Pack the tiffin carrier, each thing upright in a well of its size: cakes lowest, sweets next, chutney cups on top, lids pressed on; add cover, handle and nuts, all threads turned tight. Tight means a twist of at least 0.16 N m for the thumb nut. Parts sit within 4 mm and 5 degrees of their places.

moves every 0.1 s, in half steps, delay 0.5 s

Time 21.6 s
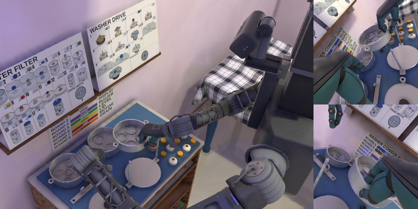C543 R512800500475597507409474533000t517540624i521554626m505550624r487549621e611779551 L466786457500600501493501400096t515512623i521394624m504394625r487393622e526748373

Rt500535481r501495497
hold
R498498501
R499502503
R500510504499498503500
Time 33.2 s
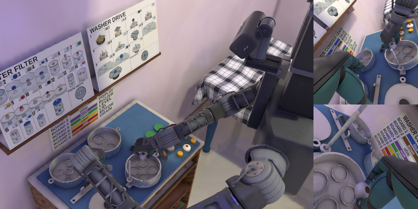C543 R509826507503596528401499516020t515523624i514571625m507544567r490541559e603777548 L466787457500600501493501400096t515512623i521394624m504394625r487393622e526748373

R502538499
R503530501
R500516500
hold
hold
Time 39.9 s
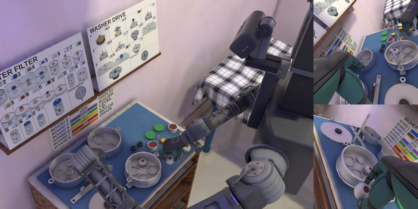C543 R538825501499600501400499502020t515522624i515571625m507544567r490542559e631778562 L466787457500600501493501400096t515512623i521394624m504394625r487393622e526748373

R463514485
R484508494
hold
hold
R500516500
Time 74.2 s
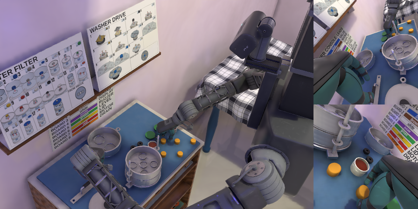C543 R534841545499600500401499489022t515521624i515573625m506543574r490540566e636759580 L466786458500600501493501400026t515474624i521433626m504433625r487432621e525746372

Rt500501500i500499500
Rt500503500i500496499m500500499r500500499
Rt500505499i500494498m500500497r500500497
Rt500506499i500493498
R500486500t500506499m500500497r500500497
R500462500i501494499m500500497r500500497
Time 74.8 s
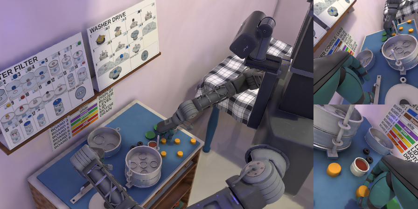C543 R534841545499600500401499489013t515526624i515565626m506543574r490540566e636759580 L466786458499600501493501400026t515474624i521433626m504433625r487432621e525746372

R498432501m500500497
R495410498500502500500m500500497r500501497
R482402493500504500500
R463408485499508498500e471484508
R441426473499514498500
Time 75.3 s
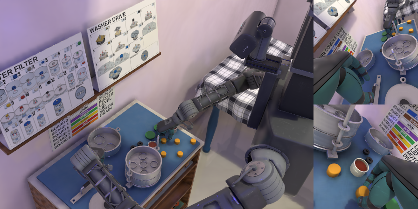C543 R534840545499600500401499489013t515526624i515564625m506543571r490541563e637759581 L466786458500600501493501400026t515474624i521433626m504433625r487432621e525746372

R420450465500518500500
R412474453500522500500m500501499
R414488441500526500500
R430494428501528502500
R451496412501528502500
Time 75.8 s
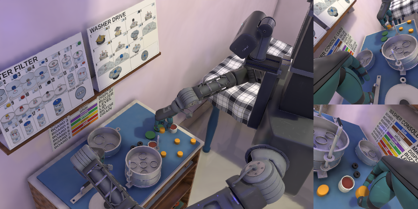C543 R529818543499600500400499493013t515526624i515564626m506544567r490541559e635753585 L466786458500600501493501400026t515474624i521433626m504433625r487432621e525746372

R477496401500528500500e439536435
R499496396500526500500
R512498401503522501500
R516502406503520501500
R515508419500518500500
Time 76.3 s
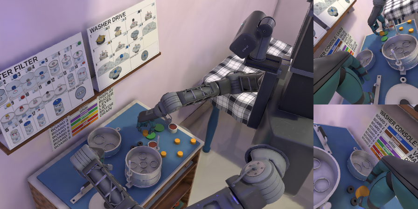C543 R508812529499600501401499515013t515526624i515564626m506545567r490541559e614763573 L466786458499600501493501400026t515474624i521433626m504433625r487432621e525746372

R511514439500514500500
R508514462500508500500
hold
hold
R500500500
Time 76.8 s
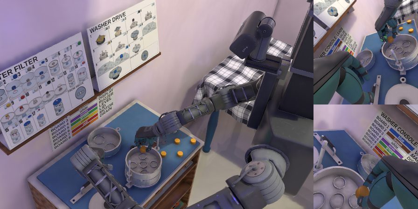C543 R509811504499600501407498536013t515526624i515564626m506545567r490541559e602772556 L466786458500600501493501400026t515474624i521433626m504433625r487432621e525746372

hold
R499510498
R498528501
R496542502e504502498
R498546501
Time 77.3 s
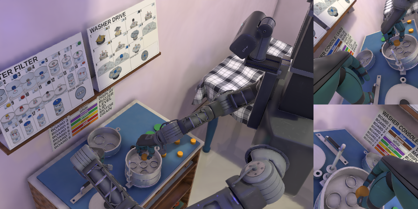C543 R510813497499600501409498541013t515526624i515564626m506545567r490541559e600775549 L466786458500600501493501400026t515474624i521433626m504433625r487432621e525746372

R496542502
R500536500
R500526500
hold
hold
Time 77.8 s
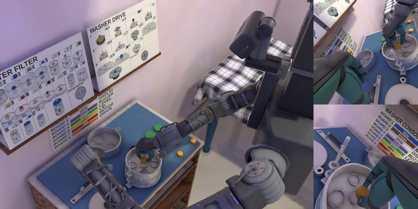C543 R510820497499600501408499540013t515526624i515564626m506545567r490541559e601776548 L466786458500600501493501400026t515474624i521433626m504433625r487432621e525746372

hold
Rt501505499i501496499
Rt500502500i500499500
Rt500499500i500501500
Rt500496500i500503500
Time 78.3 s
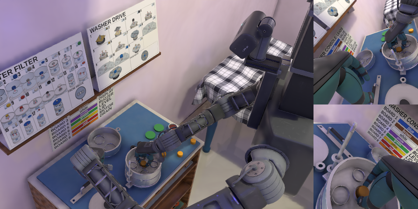C543 R509826497499600501408498540013t515526624i515564626m506545567r490541559e602777547 L466786458499600501493501400026t515474624i521433626m504433625r487432621e525746372

Rt500495500i500505500
Rt500493500i500509500m500499503r500499503
Rt500496500i499506500m500498504r500499505
Rt500499500m500500506r500499505
Rm500500505r500500504
Rm500500502r500500502
R500496500t500501500m500500502
R499474503
R498450510
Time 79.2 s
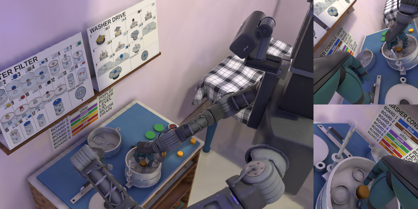C543 R510826497499600501408498540024t515519625i515573626m506543569r490541562e602777547 L466786458500600501493501400026t515474624i521433626m504433625r487432621e525746372

R493436535498500501500
R492438562496500502500e505474548
R488458588496500502500
R486482600494500502500
R494502603493500503500
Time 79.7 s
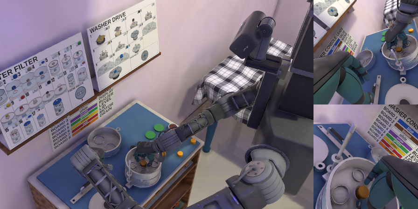C543 R510824497499600501408498540023t515520625i515573626m506543574r490540566e602777547 L466786458500600501493501400026t515474624i521433626m504433625r487432621e525746372

R510510598493500503500
R544514572493500503500
R576516539491500504500e583486551
R597522504491500504500 L502500499
R598530486494500501500
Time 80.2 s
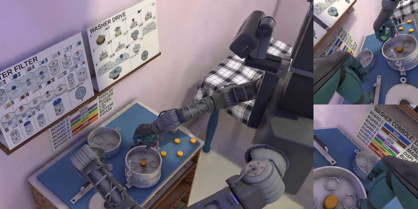C543 R507812513497600498409498540023t515520625i515573626m506543574r490540566e605771558 L466786458499600501493501400026t515474624i521433626m504433625r487432621e525746372

R582550478496500500500
R560568483496500502500
R536572489
R516560497
R502534499
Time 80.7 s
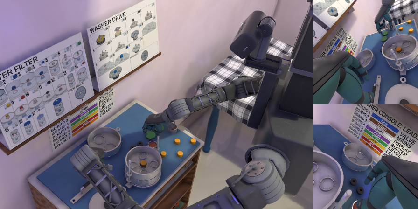C543 R520816528494599491409498540023t515521625i515573626m506543574r490540566e624768571 L466786458500600501493501400026t515474624i521433626m504433625r487432621e525746372

hold
R500502500
hold
R500504500
R500518500e496500500
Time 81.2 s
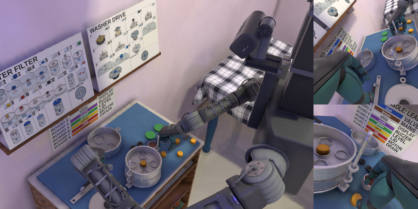C543 R534831524493599488409498540023t515521625i515573626m506543574r490540566e636770571 L466786458500600501493501400026t515474624i521433626m504433625r487432621e525746372

R502534499
R502542499
R501540497
R500526500
hold
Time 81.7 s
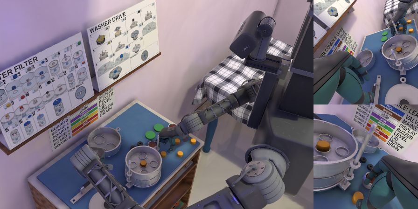C543 R534833525493599489409498540023t515521625i515573626m506543574r490540566e636771570 L466786458500600501493501400026t515474624i521433626m504433625r487432621e525746372

hold
hold
Rt500505500i500493500
hold
Rt500505500i500493500
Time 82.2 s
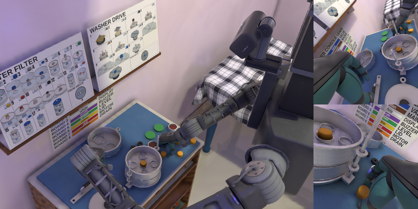C543 R534841524493599488409498540023t515521625i515573626m506543574r490540566e636773568 L466786458499600501493501400026t515474624i521433626m504433625r487432621e525746372

Rt500505500i500493500
Rt500505500i501493500
Rt500501499i500496499
Rt500506498i501493497m500500498r500500499
Rt501507498m500500497r500500497
R500496500t501509498i501494498
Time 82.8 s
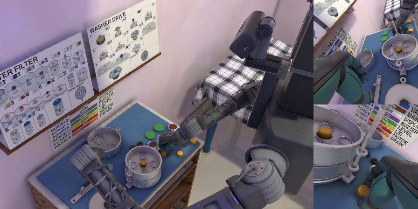C543 R534841524493599489409498540015t515525625i515567626m506543574r490540566e636773568 L466786458500600501493501400026t515474624i521433626m504433625r487432621e525746372

R500474500t501507499m500500497r500500497
R500446500m500500497r500500497
R502418499
R507402495m500500497r500501498e497474528
R522400484499494498500
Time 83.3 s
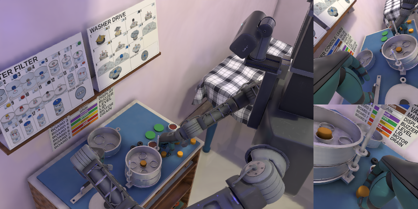C543 R534841524493599489409498540013t515526624i515564625m507544573r490540564e636773568 L466786458500600501493501400026t515474624i521433626m504433625r487432621e525746372

R538412471499490498500
R558440453500482500500
R562468436500476500500
R528486423500472500500
R478494418500470500500e450526474
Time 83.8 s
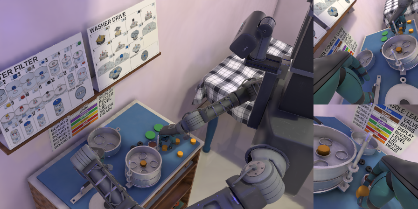C543 R535826524493599489409498541013t515526624i515564625m507544569r490541560e636769572 L466786458500600501493501400026t515474624i521433626m504433625r487432621e525746372

R436496423500470500500e420528465
R417496433500474500500
R410496443500476500500
R409496445500478500500
R413498448498480501500
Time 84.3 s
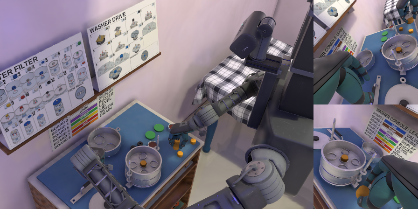C543 R546812511495599487403498525013t515526624i515564625m507544567r490541560e638766575 L466786458500600501493501400026t515474624i521433626m504433625r487432621e525746372

R420502451498482501500
R438510461500484500500
R455516471500488500500
R477514486
hold
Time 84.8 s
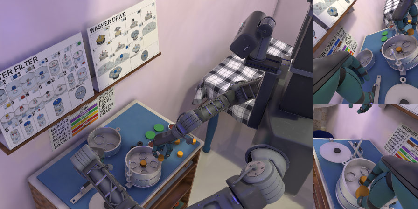C543 R526811494498599487400498502013t515526624i515564625m507544567r490541560e616772564 L466786458499600501493501400026t515474624i521433626m504433625r487432621e525746372

R500500500
hold
R500502500
R498516501
R499534503e502502499
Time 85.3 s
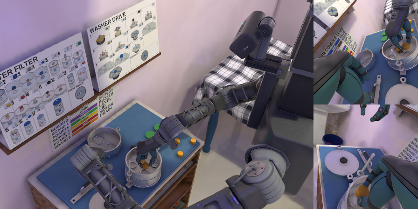C543 R511814485500599486401499489013t515526624i515564625m507544567r490541560e603772556 L466786458499600501493501400026t515474624i521433626m504433625r487432621e525746372

R498546501
R498546501
R500540500
R500530500
R500516500
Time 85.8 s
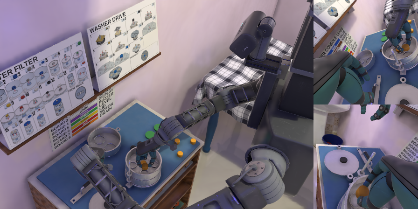C543 R511816485500599486401499490013t515526624i515564625m507544567r490541560e603773556 L466786458500600501493501400026t515474624i521433626m504433625r487432621e525746372

R500506500
hold
hold
Rt501506499i500496499m500500499r500500499
Rt500502500i500498500r500500499
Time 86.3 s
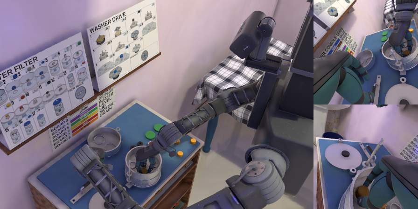C543 R511826485500599486401499490013t515526624i515564625m507544567r490541560e605774554 L466786458500600501493501400026t515474624i521433626m504433625r487432621e525746372

Rt500499500i500501500m500500501r500500501
Rt500497500i500503500m500500501r500500501
Rt500495500i500505500
Rt500494500i500508500m500500502r500499503
Rt500497500i500506500m500499504r500499504
Ri500503500m499500505r500499505
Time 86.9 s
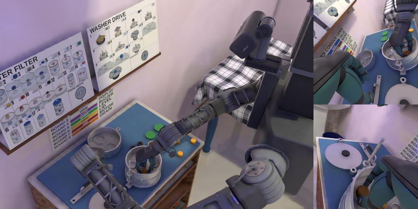C543 R511826485500599486401498490014t515526625i515565626m507544567r490541559e605775554 L466786458499600501493501400026t515474624i521433626m504433625r487432621e525746372

Rm499500504
Rm500501503
R500494500r500500501
R501472502m500500501
R507448506502502499500
R530436520508508499500
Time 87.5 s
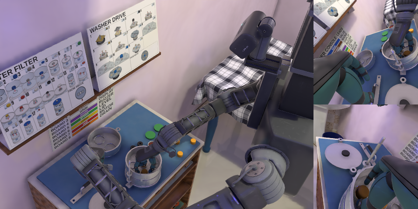C543 R511826485500599486401499490023t515520625i515573625m507543571r490540564e605775554 L466786458500600501493501400026t515474624i521433626m504433625r487432621e525746372

R555440533514516498500
R577462547518522497500
R586486554520526496500e547496534
R589504560522528495500
R586510563523528497500
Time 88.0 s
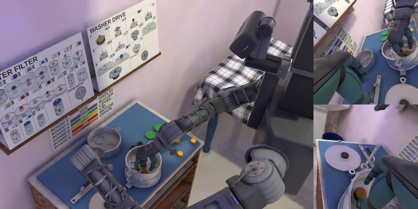C543 R512821486500599487401499490023t515520625i515573626m506543574r490540566e605774555 L466786458500600501493501400026t515474624i521433626m504433625r487432621e525746372

R581514567523528497500
R575516574524528494500
R567520580524526494500e545486529
R559528581522526495500e543482529
R548550571518522497500
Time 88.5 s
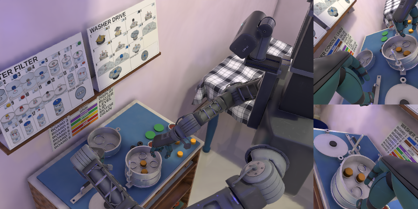C543 R530812498501600502400501509023t515520625i515573626m506543574r490540566e615772563 L466786458500600501493501400026t515474624i521433626m504433625r487432621e525746372

R535570552513516499500
R519574529508508499500
R509562511504504498500
R501536502
R500514500
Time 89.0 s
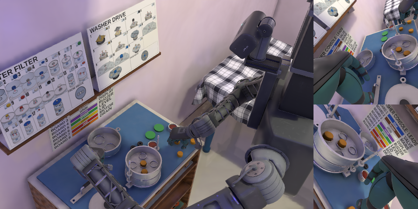C543 R549817518507598520406500533023t515520625i515573626m506543574r490540566e628770570 L466786458500600501493501400026t515474624i521433626m504433625r487432621e525746372

hold
hold
hold
hold
hold
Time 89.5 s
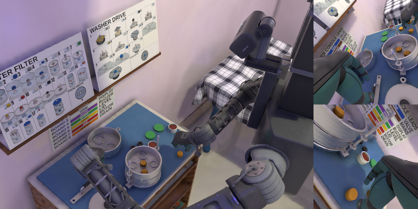C543 R554832525510596526408499540023t515520625i515573626m506543574r490540566e634771570 L466786458499600501493501400026t515474624i521433626m504433625r487432621e525746372

R497498499
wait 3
R503520501
R503538501
R503546501
R502540499
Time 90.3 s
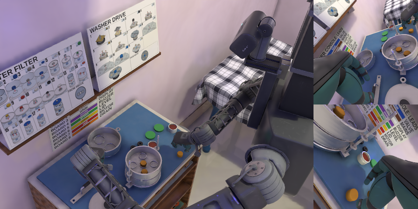C543 R554832525510596526408499540023t515520625i515573626m506543574r490540566e634771570 L466786458499600501493501400026t515474624i521433626m504433625r487432621e525746372

R500526500e497502497
hold
hold
hold
R502500499
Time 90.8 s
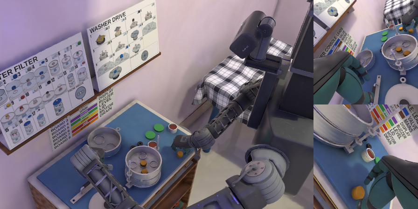C543 R554839525510596526408499540023t515520625i515573626m506543574r490540566e634772568 L466786458500600501493501400026t515474624i521433626m504433625r487432621e525746372

hold
hold
R503500501
hold
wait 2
Rt500506500i500495500
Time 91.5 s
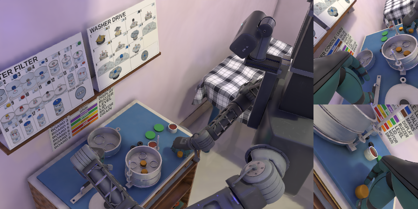C543 R554841525510596526408499540023t515520625i515573626m506543574r490540566e634773568 L466786458500600501493501400026t515474624i521433626m504433625r487432621e525746372

hold
Rt500506500i500494500
Rt500505500i500494500
Rt500505500i500494500
Rt500501500i500498500
Rt500505498i500495498m500500499r500500499
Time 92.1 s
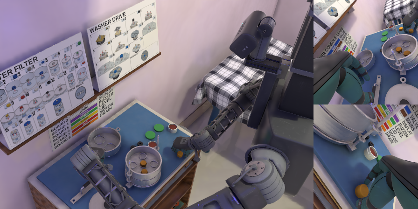C543 R555841525510596526408499540019t515523625i515571626m506543574r490540566e634773568 L466786458500600501493501400026t515474624i521433626m504433625r487432621e525746372

Rt501506498i501494498m500500497r500500497
R500496500t501508498i501492498
R500472500m500500497r500500497
R499440498t500507499m500500497r500500497
R496412495m500500497
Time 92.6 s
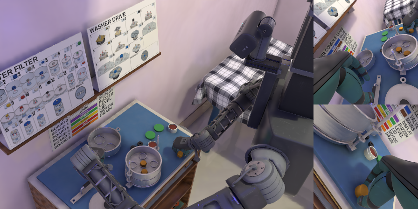C543 R555841525510596526408499540013t515527625i515566626m506543574r490540566e634773568 L466786458499600501493501400026t515474624i521433626m504433625r487432621e525746372

R488396488500498500500e480488513
R474402465500496500500m500500498r500501498e457500497
R460418443500492500500
R447448423500490500500
R439472413502488499500
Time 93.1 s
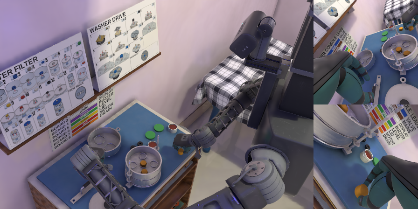C543 R554833525510596526408499540012t515528624i515565625m506544569r490540561e634771569 L466786458500600501493501400026t515474624i521433626m504433625r487432621e525746372

R430488413502486499500e416522432
R421494418500486500500e419510437
R409494450498486501500e428496455
R399494482498484501500e439486474
R401494523500484500500e456478499
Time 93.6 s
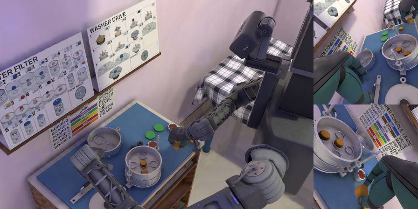C543 R545813513508596526406498535012t515528625i515565625m506544567r490541559e623773566 L466786458499600501493501400026t515474624i521433626m504433625r487432621e525746372

R410498545500486500500e471476514
R430508550498490501500e486480517
R451516538498494501500e492486512
R476514521
R492506508501498502500
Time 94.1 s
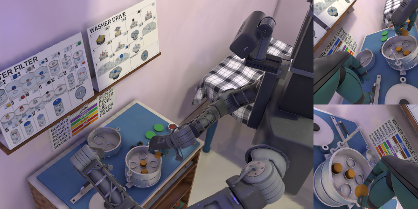C543 R522811499505596528402499522012t515528625i515565625m506543567r490541559e603775552 L466786458499600501493501400026t515474624i521433626m504433625r487432621e525746372

R498500501
hold
R500502500
R499516498
R499534498
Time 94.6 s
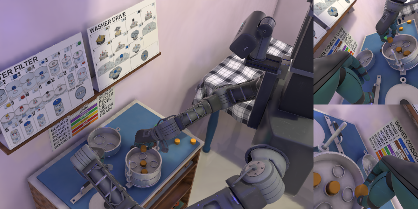C543 R509814509504596528401499516012t515528625i515565625m506543567r490541559e598770554 L466786458499600501493501400026t515474624i521433626m504433625r487432621e525746372

R497546499
R498548501
R498540501
R500530500
R500518500
hold
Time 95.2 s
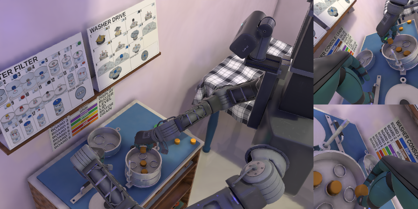C543 R509817508503596528401499515012t515528625i515565625m506543567r490541559e599771554 L466786458500600501493501400026t515474624i521433626m504433625r487432621e525746372

hold
hold
Rt500504499i500497499
Rt500501500i500499500
Rt500498500i500502500
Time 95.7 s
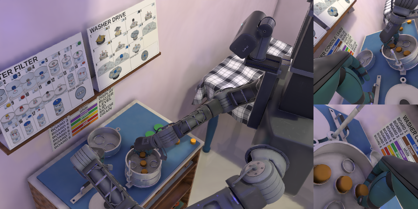C543 R508826508503596528401499515012t515528625i515565625m506543567r490541559e600773552 L466786458500600501493501400026t515474624i521433626m504433625r487432621e525746372

Rt500495500i500504500
Rt500492500i500507500m500500502r500500502
Rt500494500m500499503r500499504
Rt500497500i500503500m500499504r500499505
Rm500500505r500499504
Rm500501504r500500503
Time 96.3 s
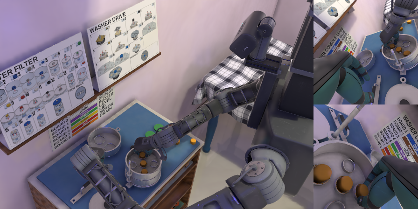C543 R508826508503596528401499515014t515526625i515567626m506543567r490541559e600773552 L466786458500600501493501400026t515474624i521433626m504433625r487432621e525746372

hold
hold
hold
R500484500
R500456500t501501500
